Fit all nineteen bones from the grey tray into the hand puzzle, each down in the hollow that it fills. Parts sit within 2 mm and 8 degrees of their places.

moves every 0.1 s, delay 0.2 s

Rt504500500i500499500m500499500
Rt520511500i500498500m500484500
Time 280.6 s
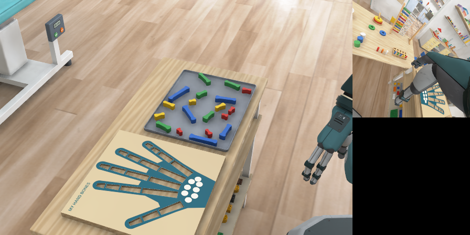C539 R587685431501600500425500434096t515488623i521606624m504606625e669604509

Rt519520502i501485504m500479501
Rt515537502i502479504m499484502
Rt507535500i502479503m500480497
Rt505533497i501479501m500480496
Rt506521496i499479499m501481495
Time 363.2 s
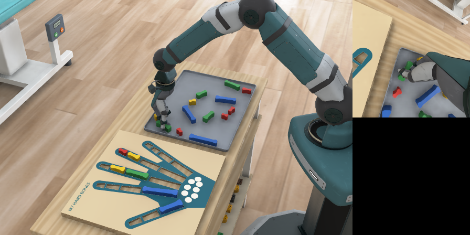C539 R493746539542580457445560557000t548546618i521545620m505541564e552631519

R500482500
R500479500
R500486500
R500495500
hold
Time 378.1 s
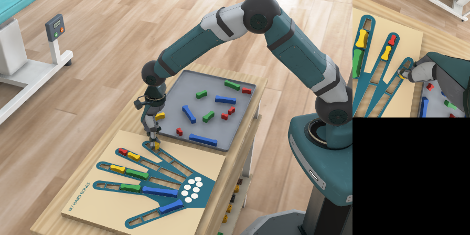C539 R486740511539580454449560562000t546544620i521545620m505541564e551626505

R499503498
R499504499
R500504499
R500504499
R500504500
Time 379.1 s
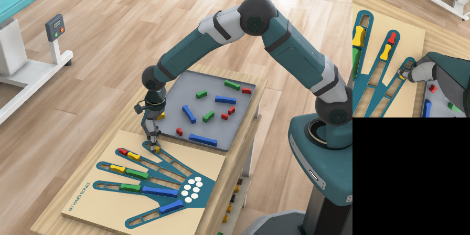C539 R486744510539580454449560562000t546544620i521545620m505541564e550628505

hold
Rt497496501i499501500
Rt501494500
Rt501492500
Rt502493500
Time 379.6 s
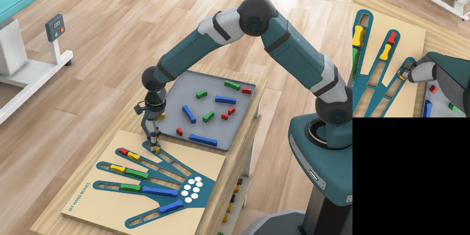C539 R486745510539580454449560562000t546542621i520545620m505541564e549628505

Rt502499500i500501500
Rt505504499i501502500
Rt506506498i502502500
Rt506504498
R500500500i502501501
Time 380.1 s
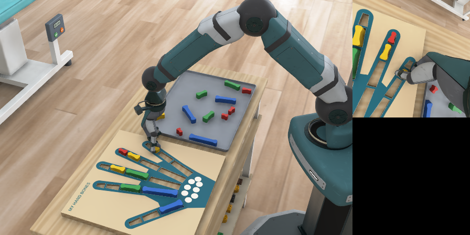C539 R486745510539580454449560562000t550538620i520545619m505541564e549628505

Ri501501502
Ri499500502
Ri498499502
Rt500501500i498500502
R500499500i498501501
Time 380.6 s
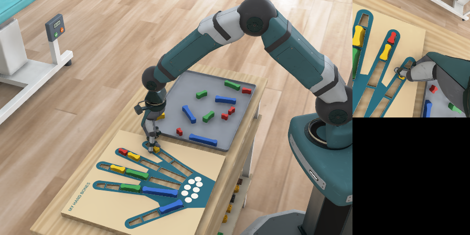C539 R486745510538580454449560562000t555541618i521545620m505541564e549628505

R501494500i499502499
R501489501i500505500
R505484504i501501499
R509482507500499500500i501499499
R517487513500497500500
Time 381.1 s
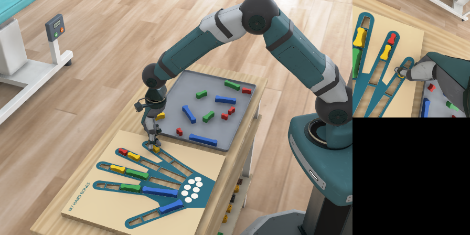C539 R486741511538580454449560562000t555542618i519547621m505541564e551627505

R526496519500496500500
R536500527500496500500
R544500532500495500500
R547499534500494500500
R547499535500494499500
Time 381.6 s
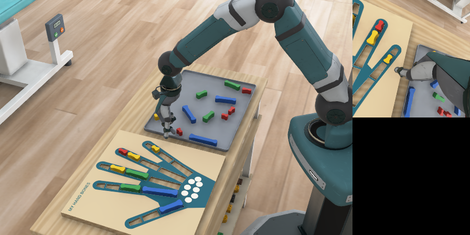C539 R500737522541580456445560559000t555542618i520545619m505541564e559621508

R547500535500494499500
R547501535500494500500
R547503535500494500500
R545506534500494499500
R538508529500495499500
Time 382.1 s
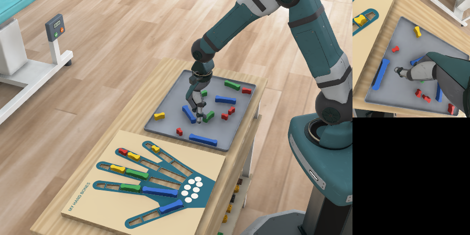C539 R525737542545580461439560552000t555542618i520545619m505541564e572614515

R531508523500496500500
R521506515500497500500
R512504509
R505502504
hold
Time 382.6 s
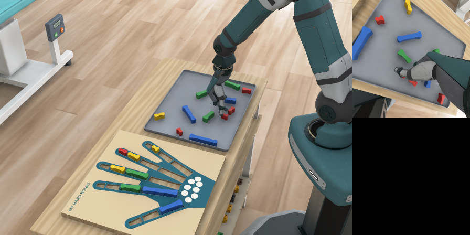C539 R542741555548580464436560548000t555542618i520545619m505541564e578614522

hold
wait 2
R500506500t500499500
R500510500
R500511501
R500509500t500499500
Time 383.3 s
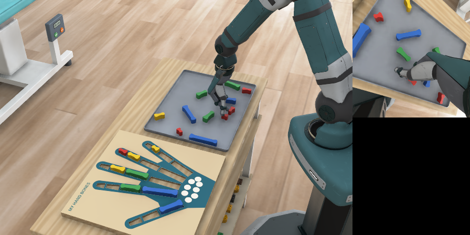C539 R543742555548580464436560548000t555542618i520545619m505541564e578615523

R500507500t500499500
R500504500t500499500
Rt500499500
Rt500499500
Rt500499500
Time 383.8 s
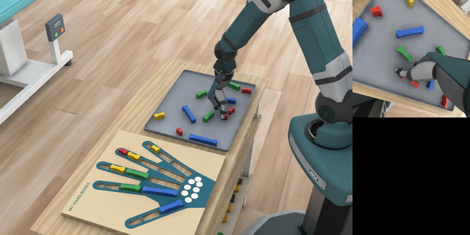C539 R543746555548580464436560548000t555540618i520545619m505541564e576617526

hold
Rt497503500
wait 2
Rt497503500
Rt497503500
hold
Rt497502500
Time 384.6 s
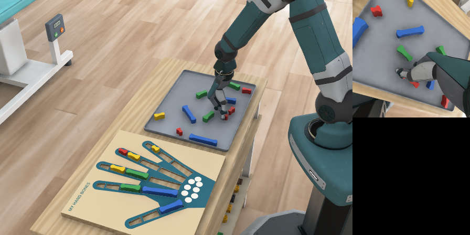C539 R543746555548580464436560548000t552542618i520545619m505541564e576617525

Rt497502500
Rt497502500
Rt497502500
Rt497502500
hold
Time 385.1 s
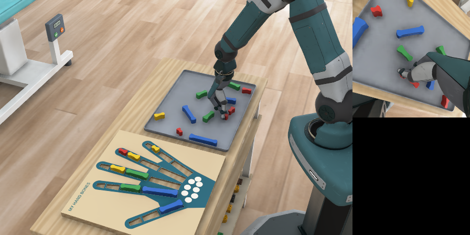C539 R543746555548580464436560548000t548546619i520545619m505541564e576617525

Rt497503500
hold
hold
hold
hold
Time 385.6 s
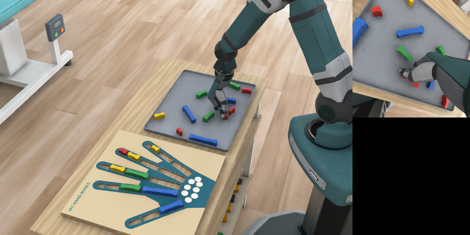C539 R543746555548580464436560548000t545548619i520545619m505541564e576617525

R500499500
R500494500
R500488500
R500483500
R500481500
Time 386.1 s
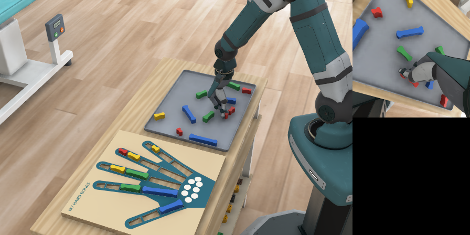C539 R543745555548580464436560548000t545548619i520546620m505541564e577616525

R500487500
R500495500
hold
hold
R496495497
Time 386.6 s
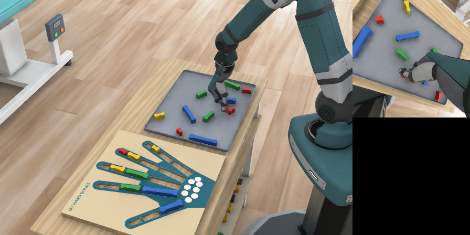C539 R543738555548580464436560548000t545548619i520546620m505541564e580613521

R490490494
R481492489500501500500
R472497483500502500500
R461500477500503500500
R453501472500504500500
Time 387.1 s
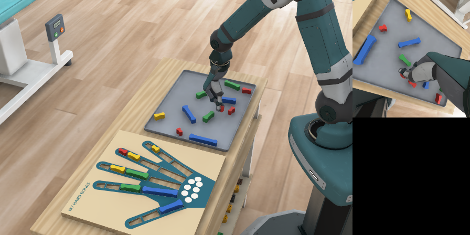C539 R537735552548580464436560548000t545548619i520546620m505541564e580612519

R449500470500504500500
R449500470500504500500
R449500470500504500500
R449501470500504500500
R448502470500504500500
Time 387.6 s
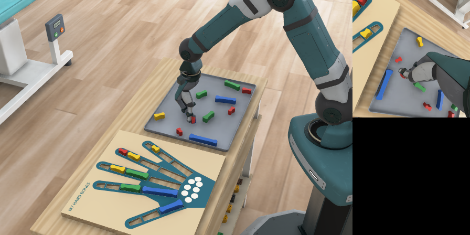C539 R511735535546580460440560552000t545548619i520546620m505541564e568617514

R450504470500504501500
R458505475500504501500
R467505480500503501500
R477504487500502501500
R486503492
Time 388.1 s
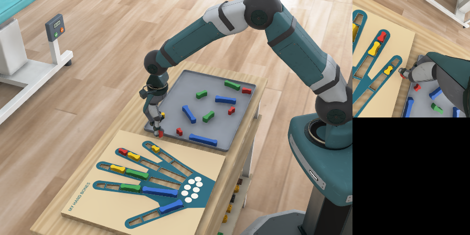C539 R486737520543580458444561556000t545548619i520546620m505541564e553626509

R492502495
R495502496500501500500
R497502498
R498503499
hold
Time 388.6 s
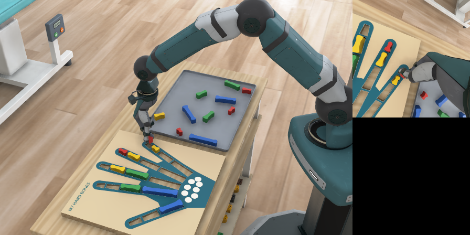C539 R480739516542580457445560557000t545548619i520546620m505541564e548630507

R500501499
R500501499
hold
hold
hold
R501501503500498500500
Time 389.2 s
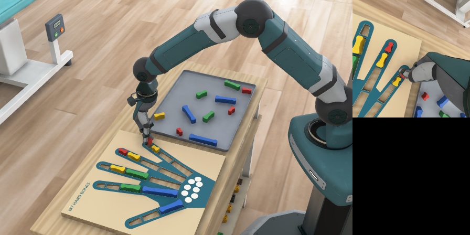C539 R480740515542580457445560557000t545548619i520546620m505541564e548631507

R501502504500497500500
R500502502
R499503499
R499504498
R500504498
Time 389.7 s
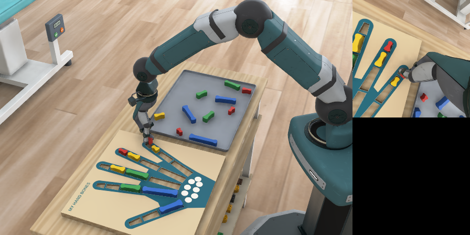C539 R480740516543580458443560556000t545548619i520546620m505541564e547631507

R500503499
R500503500
R500504500
R500505500
R500504500
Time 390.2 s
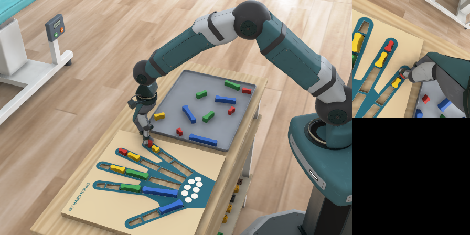C539 R480743516543580458443560556000t545548619i520546620m505541564e547632507

R500504500
hold
hold
Rt505494501
Rt514491499i501499500
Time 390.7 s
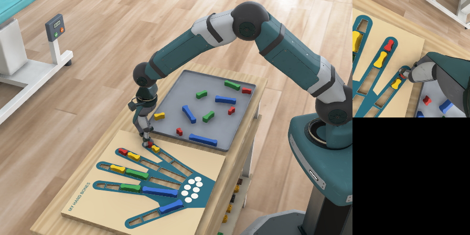C539 R480744516543580458443560556000t545548619i520546620m505541564e546633507

Rt514489499
Rt511496498
Rt505502497
Rt500505498i499500500
hold
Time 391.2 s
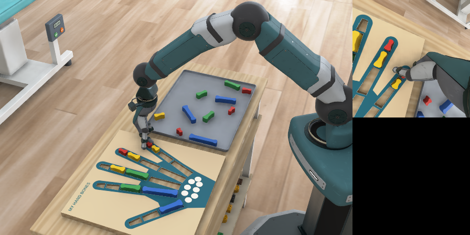C539 R480744515543580458443560556000t560539618i521545620m505541564e546633507

hold
Rt498500501
Rt497499502
hold
Rt498499501
R500499500
R500494500t499500500
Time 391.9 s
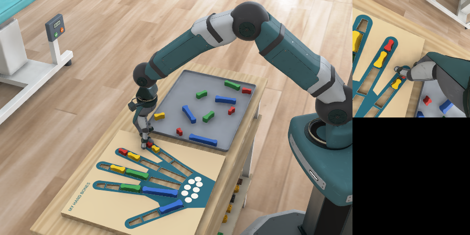C539 R480744515543580458443560556000t556542618i520545620m505541564e546633507

R501489501500499500500t499500500
R505484503500497500500
R509482507500494500500
R516488512500489500500
R523495518500483500500
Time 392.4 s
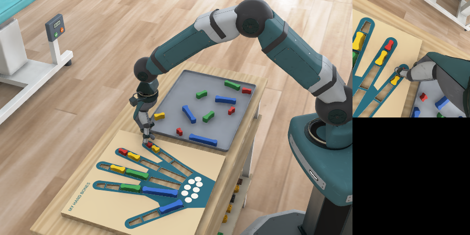C539 R481739516544580459441560554000t555542618i520545620m505541564e548631507

R532499524500477500500
R540500529500472500500
R543500530500469500500
R544500530500468499500
R544500529500469499500
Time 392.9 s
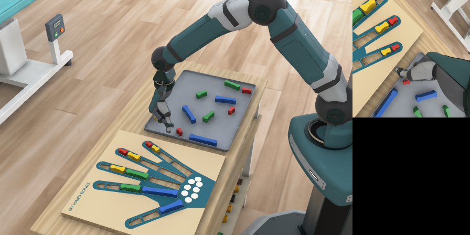C539 R498737530556580480424560526000t555542618i520545620m505541564e556624511

R544500529500469500500
R544499528500469500500
R544500527500469499500
R545503527500468499500
R544506526500469499500
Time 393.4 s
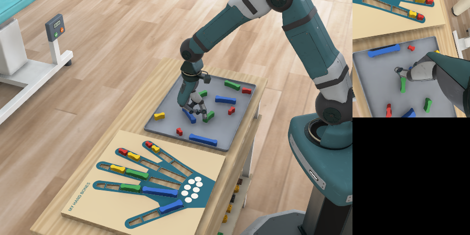C539 R522737548558580515422560480000t555542618i520545620m505541564e567617516

R538507522500474500500
R530507517500480500500
R520506511500486499500
R512505507500492499500
R505503503500496500500
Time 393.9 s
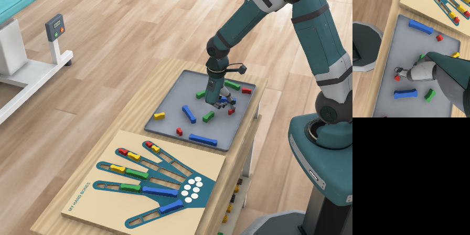C539 R541740561544580541440560447000t555542618i520545620m505541564e576614520

R501500501500499500500
hold
R500500500
hold
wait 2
R500505500t500499500
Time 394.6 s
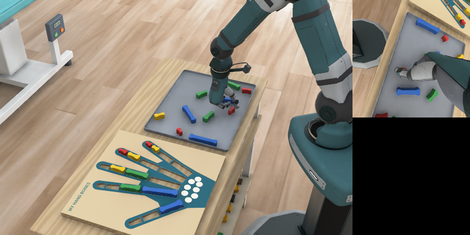C539 R543741562542580543443560444000t555542618i520545620m505541564e577614521

R500510500
R500511500
R500509500t500499500
R500506499t500499500
R500503500
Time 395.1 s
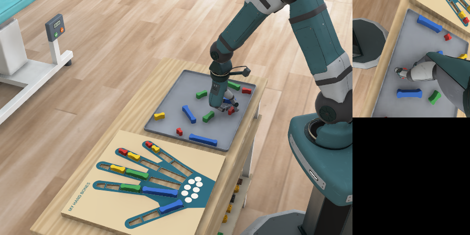C539 R543745562543580543443560444000t555541618i520545620m505541564e575616523

R500502500
hold
R500500500
hold
Rt497503500
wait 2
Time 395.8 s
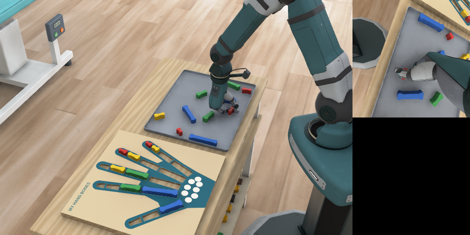C539 R543747562542580543443560444000t555540618i520545620m505541564e574617523

Rt497503500
Rt497503500
Rt497503500
Rt497502500
Rt497502500
Rt497502500
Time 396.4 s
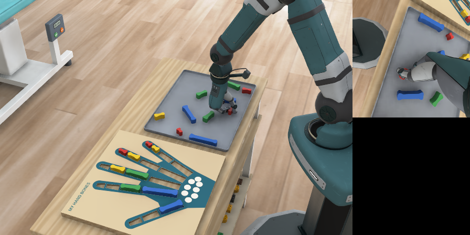C539 R543747562542580543443560444000t550545618i520545620m505541564e574616523

Rt497502500
Rt497502500
Rt497503500i500501500
hold
Rt497503500
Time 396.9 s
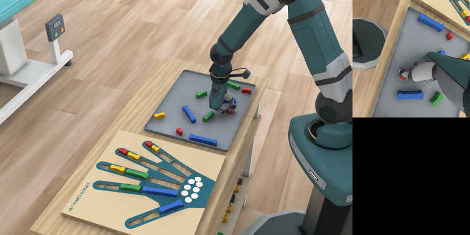C539 R543747562542580543443560444000t546547618i520545620m505541564e574616523

Rt498502500
R500499500
R500494500
R500489500i500499500
R500483500
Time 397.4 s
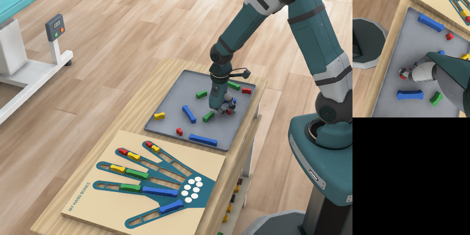C539 R543746562542580543443560444000t545549618i520546620m505541564e574616523

R500480500
R500486500
hold
hold
hold
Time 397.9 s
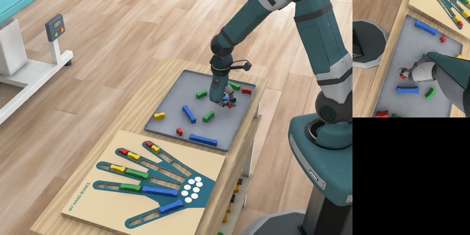C539 R543738562542580543443560444000t545549618i520546620m505541564e579613520

R496494497500501500500
R490490494500503500500
R482492489500506500500
R474497484500509500500
R464500478500513500500
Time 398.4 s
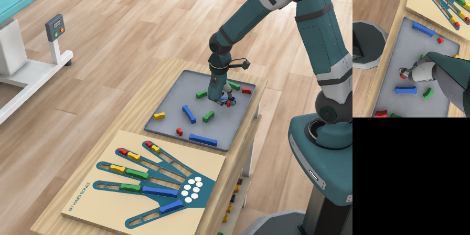C539 R541736561543580542442560445000t545549618i520546620m505541564e579612518

R457501474500516500500
R453501472500516500500
R453500470500516500500
R454500470500517500500
R454500471500517500500
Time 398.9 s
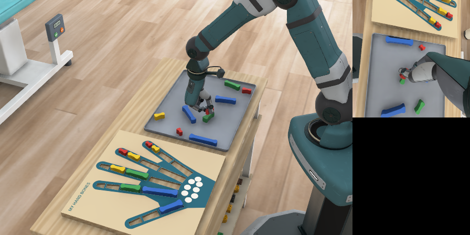C539 R522735548552580530431560460000t545549618i520546620m505541564e569616515

R453501471500517500500
R453501470500517501500
R454500470500517501500
R454500470500517501500
R454501470500517501500
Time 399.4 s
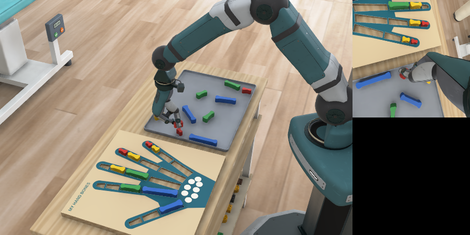C539 R497736530560579512422561484000t545549618i520546620m505541564e556624510

R453500470500517500500
R453500469500516500500
R454501469500516501500
R455503470500517501500
R456504471500517501500
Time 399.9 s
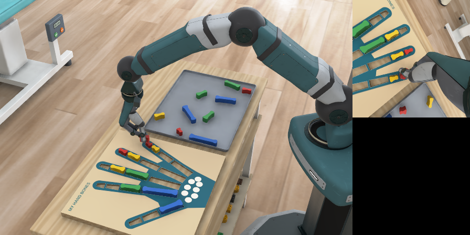C539 R472735512561579493421561509000t545549618i520546620m505541564e542637503

R462505474500514501500
R471505479500511501500
R480504487500507501500
R487503492500504500500
R493502495500503500500
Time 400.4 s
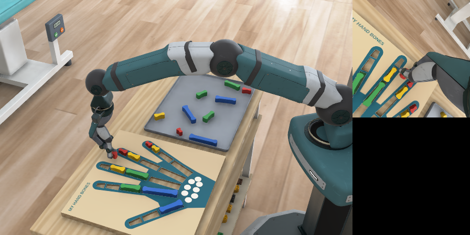C539 R451737496556580477426560531000t545549618i520546620m505541564e530656497

R496502496
R497503497500501501500
R498503498
R499502499
R500501499
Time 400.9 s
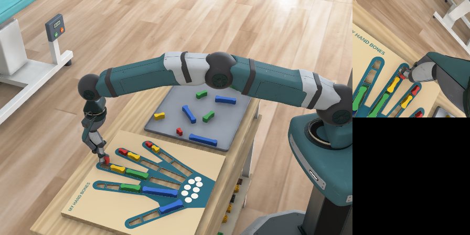C539 R446739493554580474428560534000t545549618i520546620m505541564e528663496

R500501500
hold
R500500500
hold
hold
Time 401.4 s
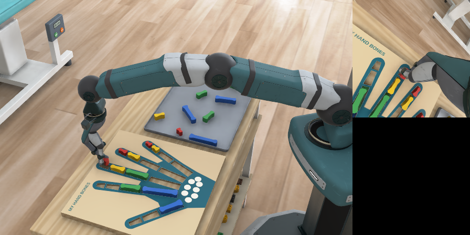C539 R446740492554580474428560534000t545549618i520546620m505541564e528663496

hold
R501501502
R501502503
R500502502
R500503499
R500504498
R500504498
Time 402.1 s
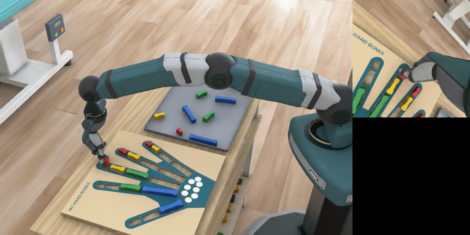C539 R446741493554580474428560534000t545549618i520546620m505541564e528663496

R500503499
R500503499
R500504500
R500505500
R500504500
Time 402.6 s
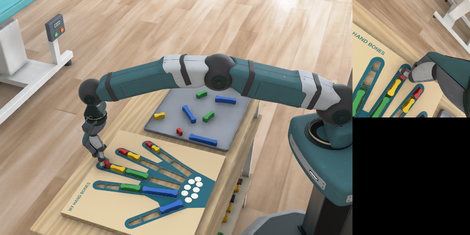C539 R446743492554580474428560534000t545549618i520546620m505541564e527664496

R500504500
hold
hold
Rt505495501
Rt514492499i501498499
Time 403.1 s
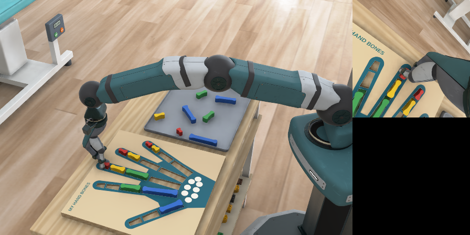C539 R446744492554580474428560534000t545548619i520546620m505541564e527665496

Rt514489499i501497497
Rt513496497i500499499
Rt507503496
Rt501505498i500502502
Rt496503501i500501501
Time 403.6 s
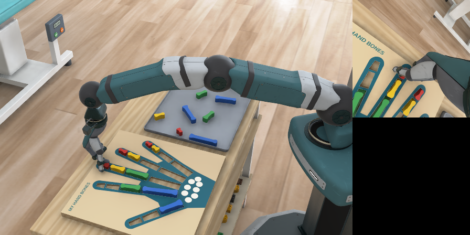C539 R446745492554580474428560534000t561540617i521544618m505541564e527665496

Rt494500502
hold
hold
R500494500
R501488501
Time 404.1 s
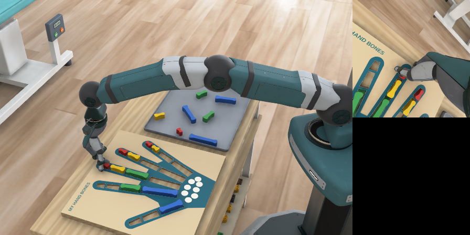C539 R446745492554580474428560534000t557543617i521545620m505541564e527665496

R503483504500503500500t499499501
R506483507500508499500
R510488512500514500500
R516496518500521500500
R522499524500529500500
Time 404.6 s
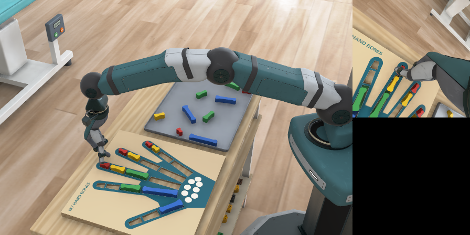C539 R448738494552580470431560540000t556542618i521545620m505541564e529660496

R526500528500534500500
R528499529500537500500t500499500
R528499528500538500500
R527500528500538500500
R526500527500538499500
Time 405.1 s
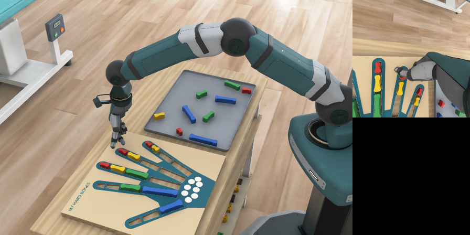C539 R460737508525580446466560572000t555542618i521545620m505541564e538642503

R525500526500538499500
R524500526500537500500
R523500526500538500500
R522500525500538499500
R521502525500538499500
